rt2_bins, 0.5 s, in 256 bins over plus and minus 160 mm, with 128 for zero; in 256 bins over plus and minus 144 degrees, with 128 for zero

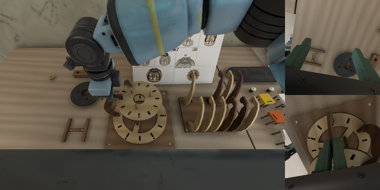R 404 107 171, 0 0 -100, 100 1 0, 5. L 395 426 279, -2 21 -98, 100 5 -1, 76. Base. Head 0 57. Camera 178 0 533, 54 0 -84, 0 -100 0

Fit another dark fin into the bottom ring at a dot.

0 129 127 123 128 128 128 255 128 128 128 128 128 128 79 128 128 128 128 128
